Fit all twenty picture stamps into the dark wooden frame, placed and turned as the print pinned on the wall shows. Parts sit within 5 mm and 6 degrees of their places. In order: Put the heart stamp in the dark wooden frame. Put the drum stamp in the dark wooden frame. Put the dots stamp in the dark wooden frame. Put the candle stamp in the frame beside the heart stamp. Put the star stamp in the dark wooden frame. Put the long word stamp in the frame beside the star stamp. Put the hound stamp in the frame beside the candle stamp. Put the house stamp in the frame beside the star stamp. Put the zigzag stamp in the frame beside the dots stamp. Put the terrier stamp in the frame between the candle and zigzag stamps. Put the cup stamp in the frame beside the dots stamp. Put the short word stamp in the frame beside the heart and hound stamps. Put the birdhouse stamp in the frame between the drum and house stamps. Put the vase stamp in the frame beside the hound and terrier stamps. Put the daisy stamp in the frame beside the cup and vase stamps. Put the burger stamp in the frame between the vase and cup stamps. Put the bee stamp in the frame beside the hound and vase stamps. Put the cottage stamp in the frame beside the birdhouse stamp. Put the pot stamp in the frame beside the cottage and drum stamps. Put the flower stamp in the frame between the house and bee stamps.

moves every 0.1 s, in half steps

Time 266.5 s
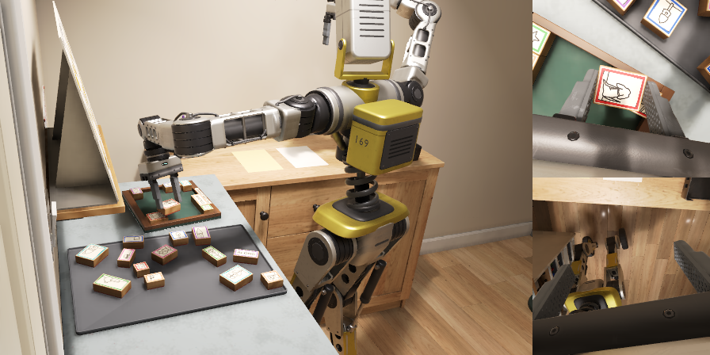C525 R574582704500600500581500559110e635552681 L447677570526593473428500431051e468607520

B500500429
B500500433
B500500440
B500500449
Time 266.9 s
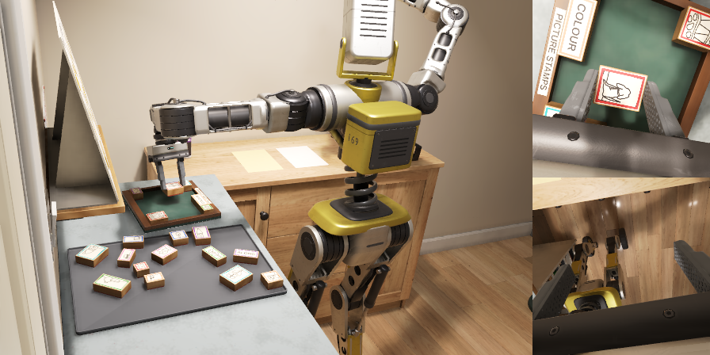C525 R597582703500600500591500542110e653552668 L446677596520593468415500447051e456607545

R498500500 L500500498 B500500459
B500500471
R498500500 L498500498 B500500483
R496500499 L498500498
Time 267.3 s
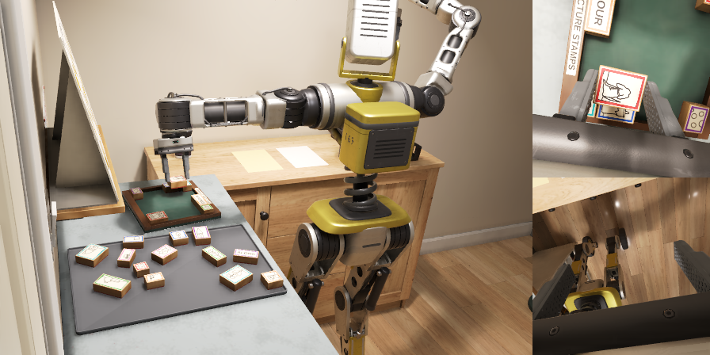C525 R606582701500600500594500535110e660552661 L447677606517593467412500453051e453607556

hold
hold
L500500500500498500500
R502500500
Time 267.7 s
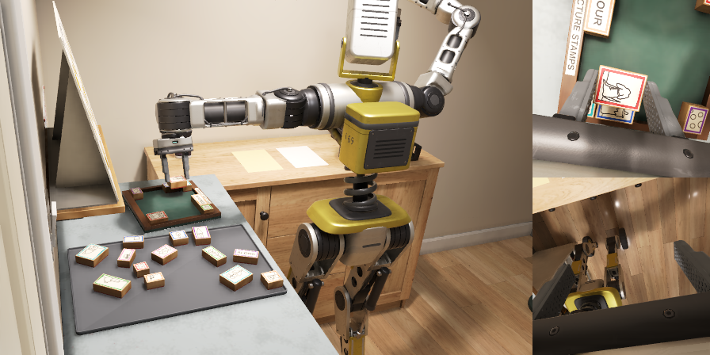C525 R605582701500600500594500535110e659552661 L447677606517593467412500452051e453607556

hold
hold
L498502498
L497502495500498500500
L497504493
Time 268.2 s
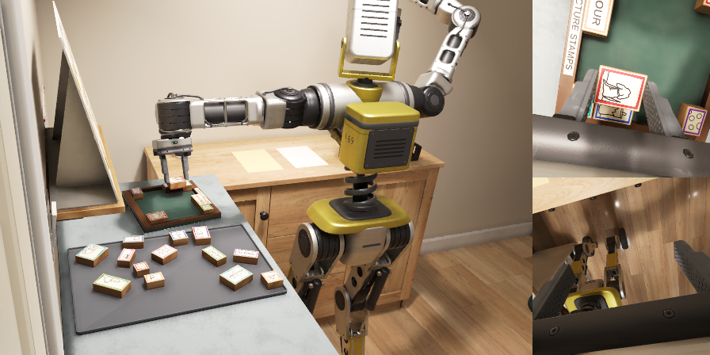C525 R605582701500600500594500535110e659552661 L446677605518593467412500452051e453607556

L497504493500498500500
L499508496
L500512498
L500516500
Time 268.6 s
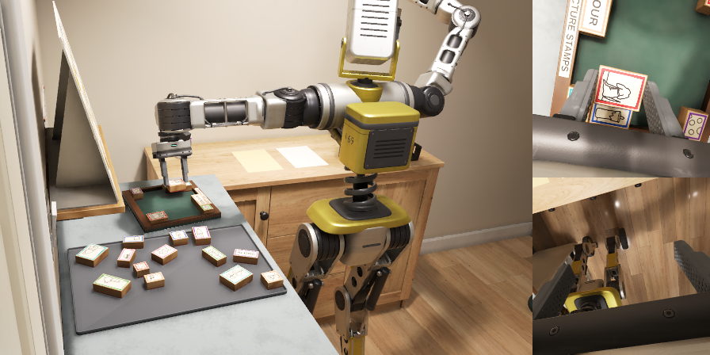C525 R605582701500600500594500535110e659552661 L446679604518593467413500451051e453607555

L500518502
L500520502
L500522502
L500518502
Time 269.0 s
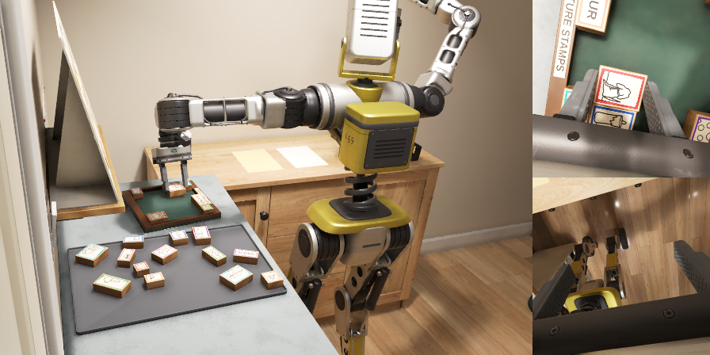C525 R605582701500600500594500535110e659552661 L446684605518593467413500451051e452607557

L500512502
hold
hold
hold
L500500500500500500510
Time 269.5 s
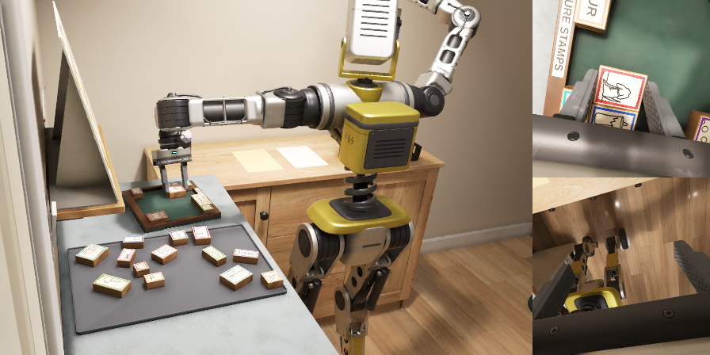C525 R605582701500600500594500535110e659552661 L446685605518593467413500451051e452607558

L500500500500500500509
hold
hold
L500492500
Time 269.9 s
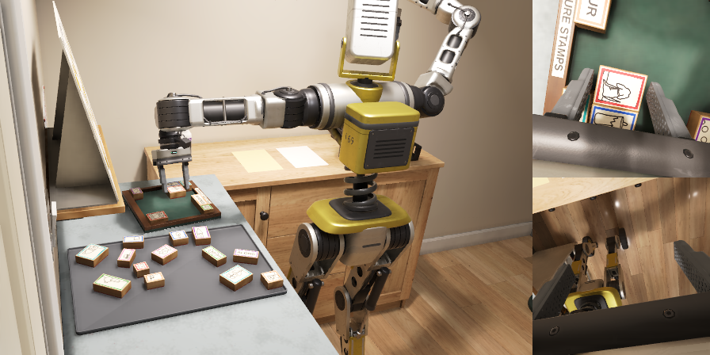C525 R605582701500600500594500535110e659552661 L446685605518593467413500451060e452607558

L500480500
L502470502502496500500
L505470505502488500500
L514474513503470503494
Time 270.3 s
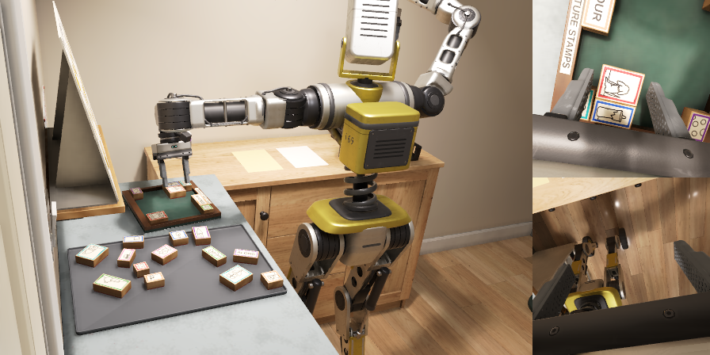C525 R605582701500600500594500535110e659552661 L446679605519593469415500448060e453607556

L522482521507448506500
L529490529510432510500
L534496534510422512500
L537500537507416514500
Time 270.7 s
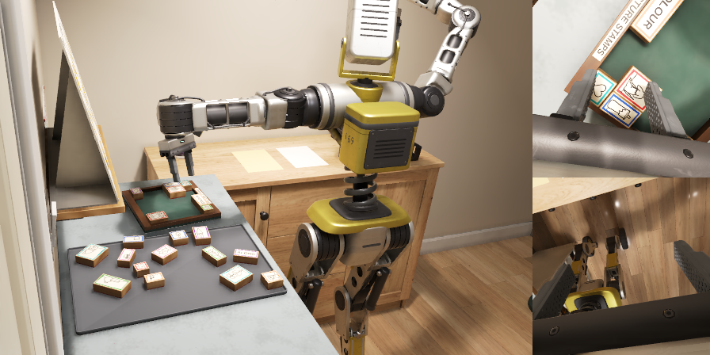C525 R605582701500600500594500535110e659552661 L452677611523596486449499414054e455607551

L537500537505412515500e512506480
L537500539503412515500e507508485
L537500539501414516500
L535504536499414516500
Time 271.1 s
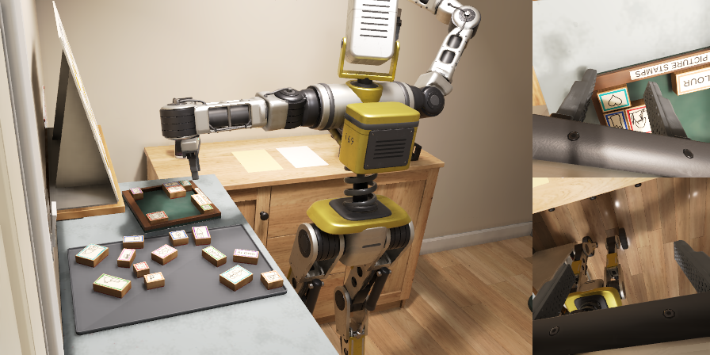C525 R605582701500600500594500535110e659552661 L461677620515599501512499401054e456608548

L535506536497414516500
L535510536493416513500
L534512534492420510500
L525510526492436509500
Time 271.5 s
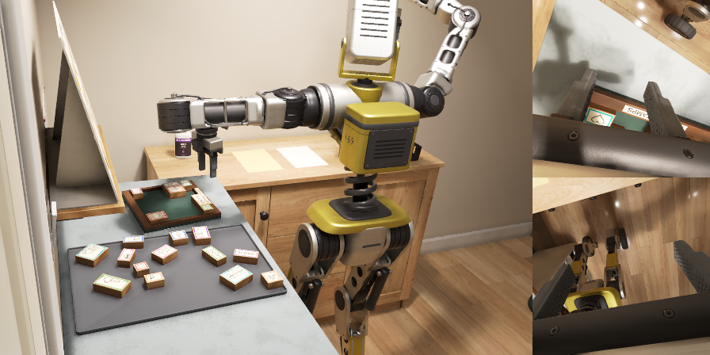C525 R605582701500600500594500535110e659552661 L469679627503600502568500427054e452607557

L517506518495458505500
L510504510497476503500
L503502503
L500500500500498500500
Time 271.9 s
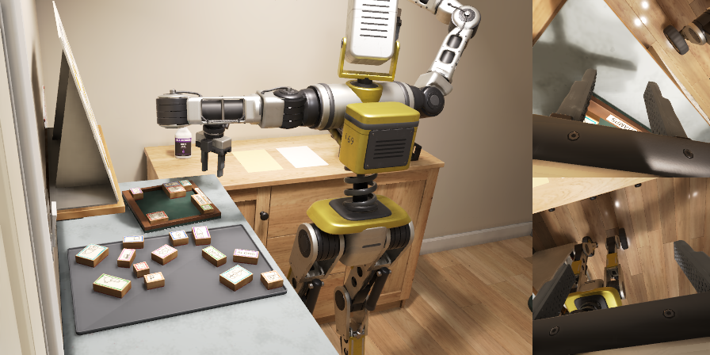C525 R605582701500600500594500535110e659552661 L471680630499600500582500443054e451607563

hold
hold
B505500503
B517500510
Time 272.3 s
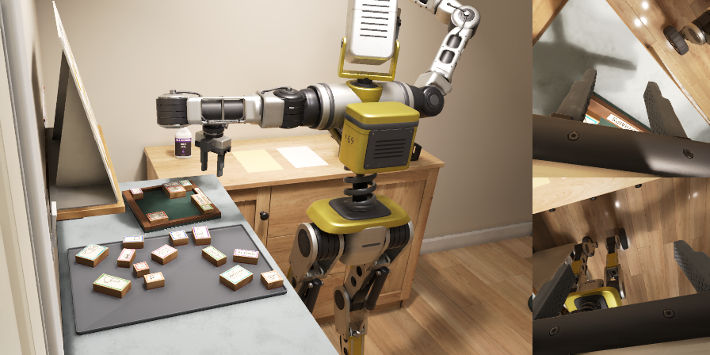C525 R604582702500600500593500536110e659552662 L470680630499600500583501444054e451607563

B532500518
B540501523
B539501522
L500500498 B527501516
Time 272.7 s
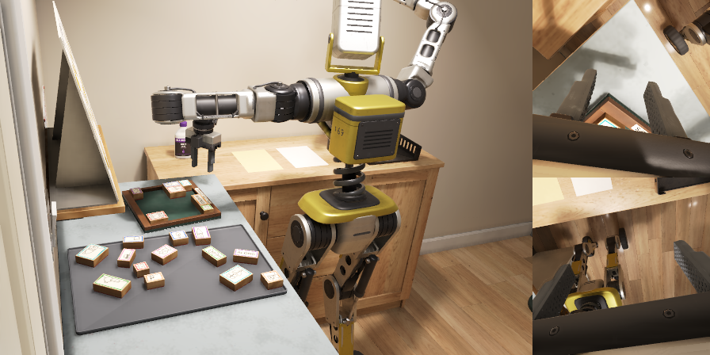C525 R590583720500600500591500541110e649552681 L461680639500600500586500449054e447607570

B510500508
B499500507
B497500516
B499500529
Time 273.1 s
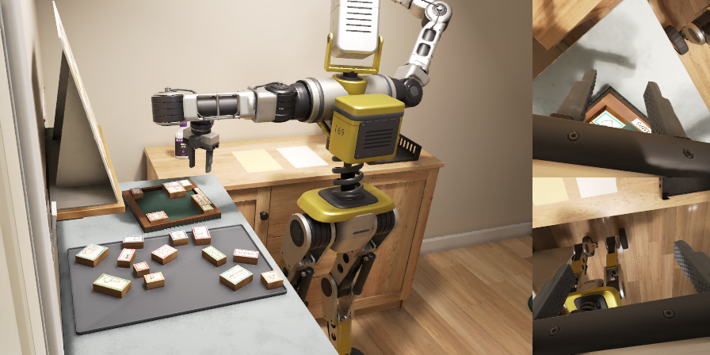C525 R586582720500600500589500545110e645552685 L460680634500600500588500453054e447607567

R495502503 B500500540
L498500500 B500500549
R498498498 B500500557
L500500498500498500500 B500500564
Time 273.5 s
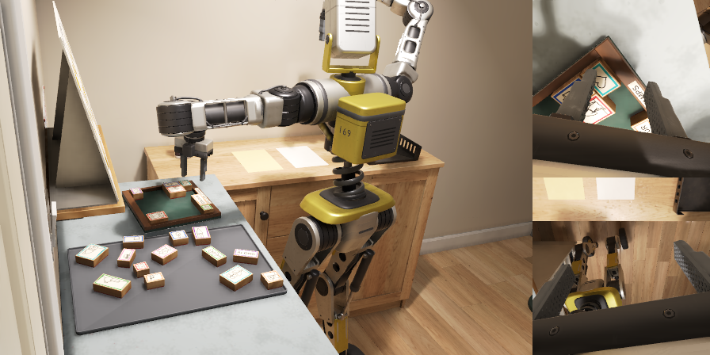C525 R567582721500600500581500559110e632552695 L457680616500600500595500468054e454607549

B501500569
B501500573
R500500500 B500500576
L500500498 B500500578
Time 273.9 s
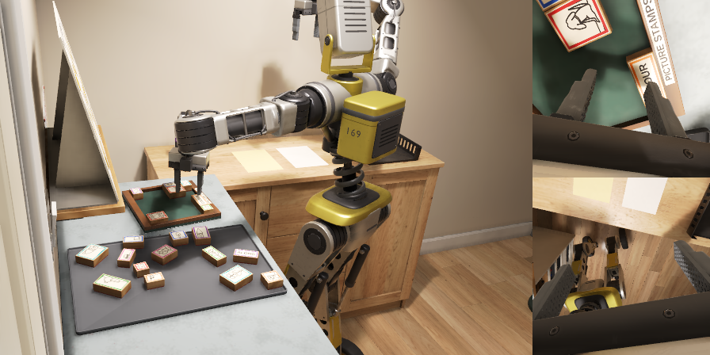C525 R540582717500600500565500576110e610552706 L457680589500600500600500491054e469607524

B500500577
B500500574
B500500569
B500500564
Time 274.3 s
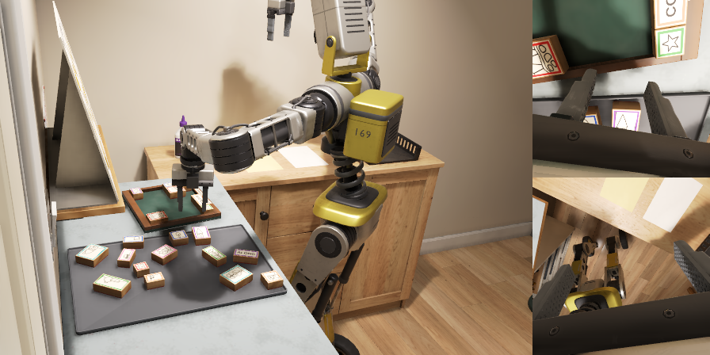C525 R516582707500600500547500588110e586552712 L464680564500600500599500513054e491607503

B500500557
B500500549
L500500502 B500500540
B500500529
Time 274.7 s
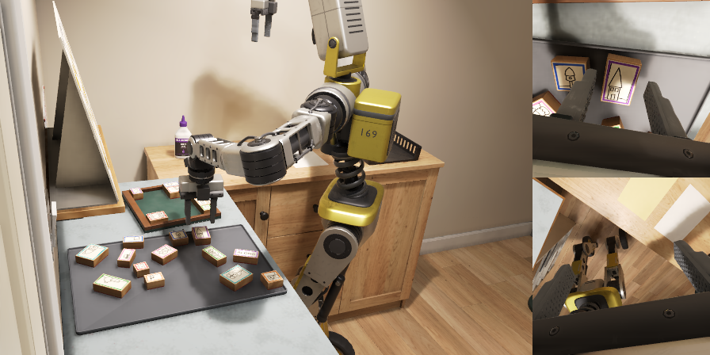C525 R503582698500600500534500594110e570552713 L471680549500600500596500527054e508607491

R502500502 B500500518
L498500502 B500500508
L498500502500502500500
hold
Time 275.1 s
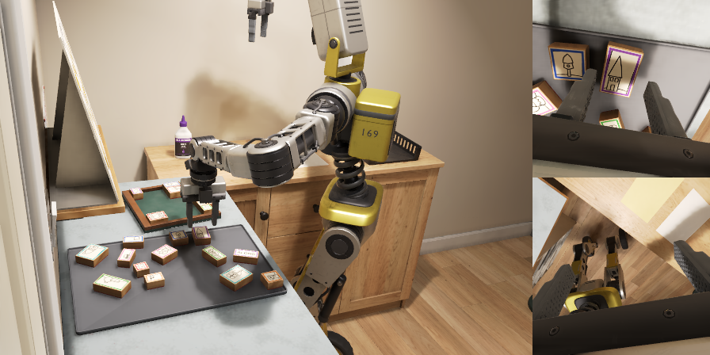C525 R501582696500600500532500595110e566552713 L472680547500600500596500528054e511607489

hold
hold
L498516500
L497530497
L498532498
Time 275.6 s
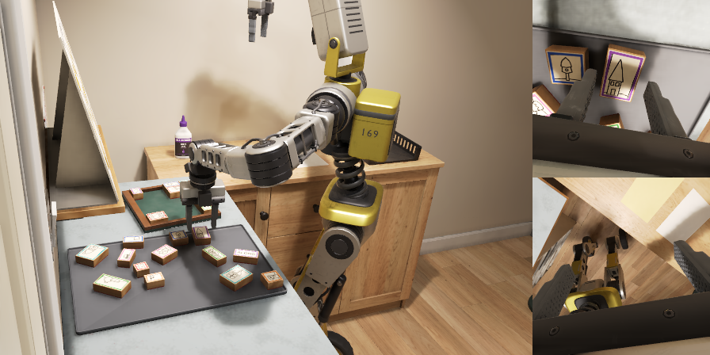C525 R501582696500600500532500595110e566552713 L471683547500600500596500528054e510607490

L500528500
L500516500
hold
L500500500
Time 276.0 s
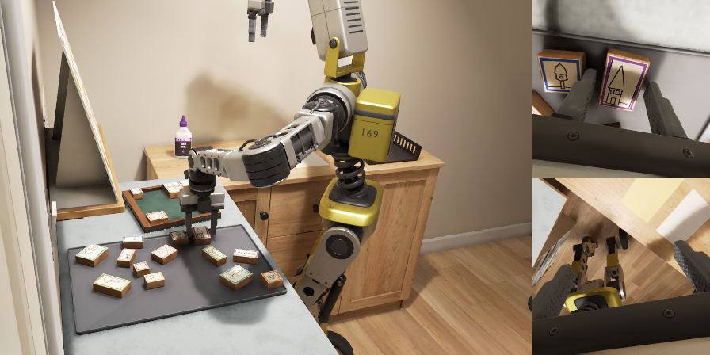C525 R501582696500600500532500595110e566552713 L471687547500600500596500528054e509608490

L500500500500500500478
hold
hold
hold
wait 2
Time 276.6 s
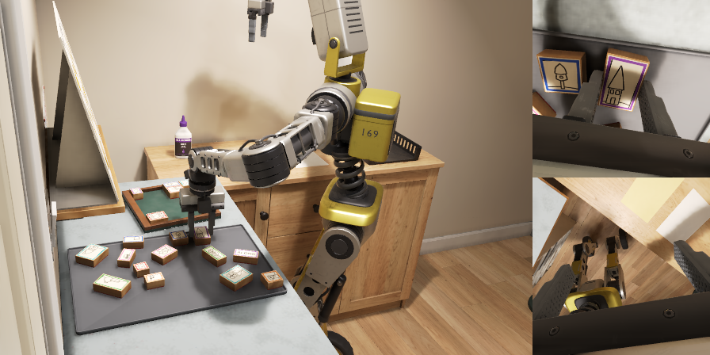C525 R501582696500600500532500595110e566552713 L471687547500600500596500528040e509608490

L500484500
L500466500
L500460502502496500500
L499464506500490500500
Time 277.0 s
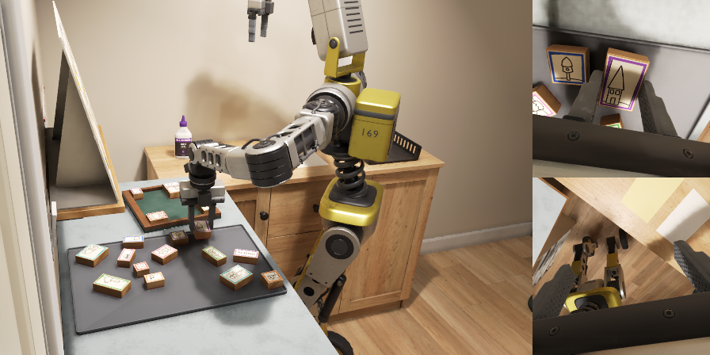C525 R501582696500600500532500595110e566552713 L471681547500600500596500529040e511607489

L495474515500474500500
L489484524500456500500
L485492534500438500500
L483496541500426500500
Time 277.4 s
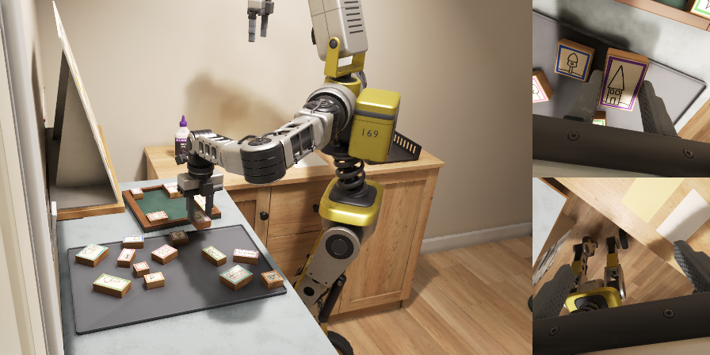C525 R501582696500600500532500595110e566552713 L469677552500600500582500558040e506607492

L482500543500422500500
L482500543500420500500e455496529
L482500545502420500500e457494530
L482500545502420500500e458496532
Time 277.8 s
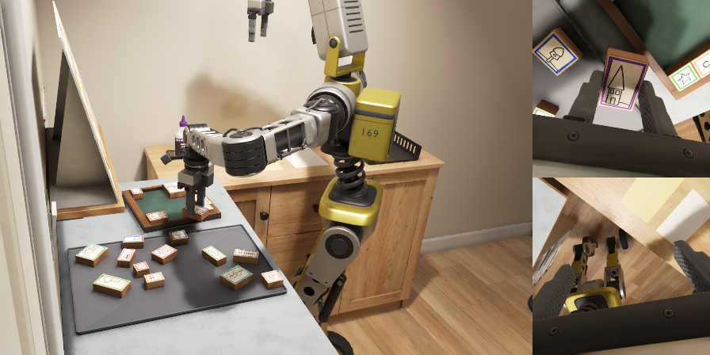C525 R501582696500600500532500595110e566552713 L465677562500600500534500594040e496606499

L482500543500420500500
L482500543500420500500
L485502542500424500500
L486504536500432500500
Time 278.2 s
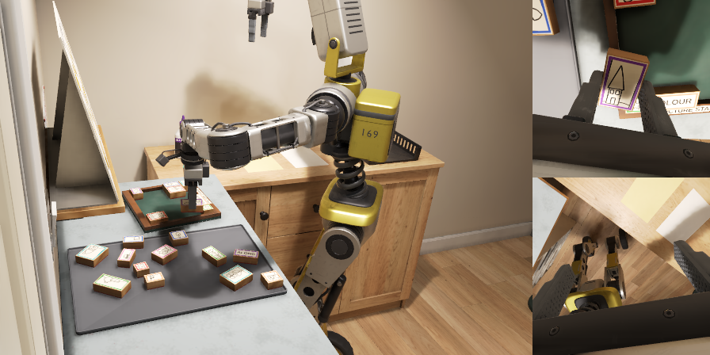C525 R501582696500600500532500595110e566552713 L462677572500600500476500597040e488607506

L488508526502452500500
L492508517502470500500
L496506507500486500500
L500504500500496500500
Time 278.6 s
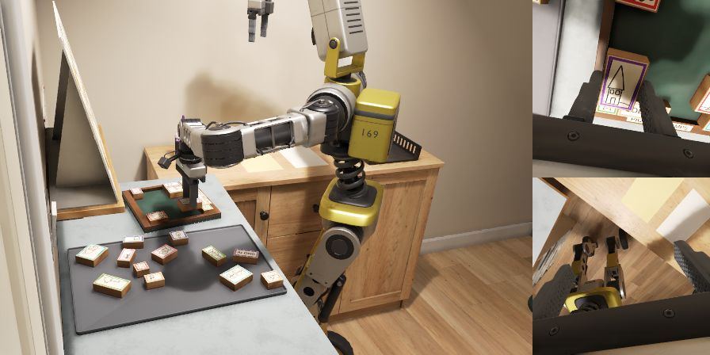C525 R501582696500600500532500595110e566552713 L460679576500600500452500587040e485608510

hold
hold
hold
L502502502
L503506503498502500500
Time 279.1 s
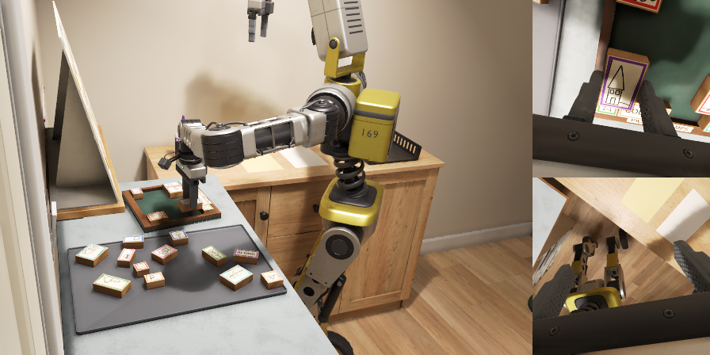C525 R501582696500600500532500595110e566552713 L460679576500600501451499587040e485608510

L503512503
L502518500
L502522500
L502522498e497498503
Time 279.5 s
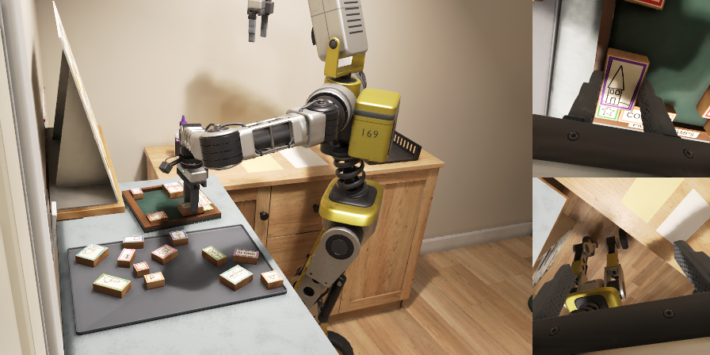C525 R501582696500600500532500595110e566552713 L461683576500600500452500588040e485609511

L502518498e497498503
L500510500
L500504500
hold
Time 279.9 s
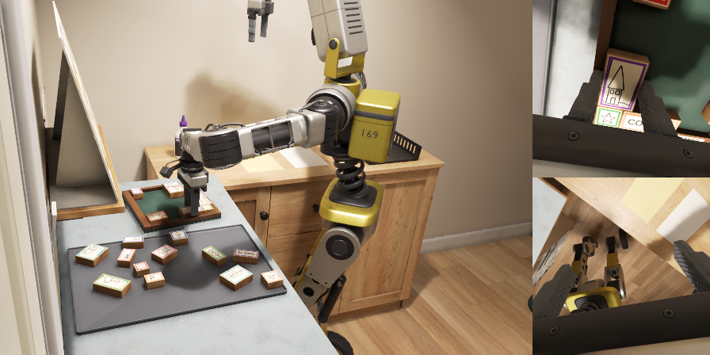C525 R501582696500600500532500595110e566553713 L461686576500600500452500588040e484609511

hold
L500500500500500500510
L500500500500500500509
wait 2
L500498500
